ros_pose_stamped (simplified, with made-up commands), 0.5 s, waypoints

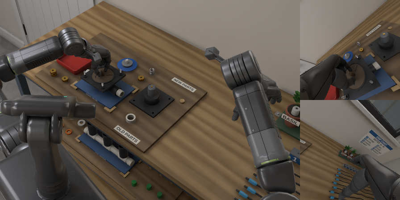R 543 -99 331, 0 0 -100, 100 0 0, 96, tips 15 -12 123, 21 106 124, 4 106 125, -13 107 122, -28 104 102. L 446 485 104, 0 0 -100, -98 -18 0, 8, tips 16 -30 124, 16 -63 124, 6 -43 73, -10 -40 65, -21 -39 59. Base. Camera -89 -452 1061, 44 53 -72, 77 -64 0
right_pose: {position: {x: 0.5432, y: -0.0987, z: 0.3306}, orientation: {x: 0.707, y: 0.707, z: 0.000, w: 0.000}}
right_gripper: {position: 0.0960}
right_thumb: {thumb_x: 0.0150, thumb_y: -0.0120, thumb_z: 0.1231}
right_index: {index_x: 0.0211, index_y: 0.1056, index_z: 0.1242}
right_middle: {middle_x: 0.0040, middle_y: 0.1063, middle_z: 0.1253}
right_ring: {ring_x: -0.0125, ring_y: 0.1067, ring_z: 0.1216}
right_little: {little_x: -0.0281, little_y: 0.1044, little_z: 0.1022}
left_pose: {position: {x: 0.4461, y: 0.4847, z: 0.1042}, orientation: {x: 0.768, y: -0.641, z: 0.000, w: 0.000}}
left_gripper: {position: 0.0080}
left_thumb: {thumb_x: 0.0156, thumb_y: -0.0302, thumb_z: 0.1238}
left_index: {index_x: 0.0159, index_y: -0.0630, index_z: 0.1244}
left_middle: {middle_x: 0.0065, middle_y: -0.0433, middle_z: 0.0733}
left_ring: {ring_x: -0.0101, ring_y: -0.0402, ring_z: 0.0654}
left_little: {little_x: -0.0214, little_y: -0.0391, little_z: 0.0589}
base: {forward: 0.0000, left: 0.0000, turn_left: 0.000}

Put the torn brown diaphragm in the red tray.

right_pose: {position: {x: 0.5432, y: -0.0988, z: 0.3305}, orientation: {x: 0.707, y: 0.707, z: 0.000, w: 0.000}}
left_pose: {position: {x: 0.4461, y: 0.4845, z: 0.1044}, orientation: {x: 0.768, y: -0.641, z: 0.000, w: 0.000}}
left_gripper: {position: 0.0000}
left_thumb: {thumb_x: 0.0148, thumb_y: -0.0367, thumb_z: 0.1246}
left_index: {index_x: 0.0153, index_y: -0.0573, index_z: 0.1253}
left_middle: {middle_x: 0.0065, middle_y: -0.0433, middle_z: 0.0744}
left_ring: {ring_x: -0.0101, ring_y: -0.0402, ring_z: 0.0665}
left_little: {little_x: -0.0211, little_y: -0.0387, little_z: 0.0602}
base: {forward: 0.0001, left: 0.0000, turn_left: 0.000}
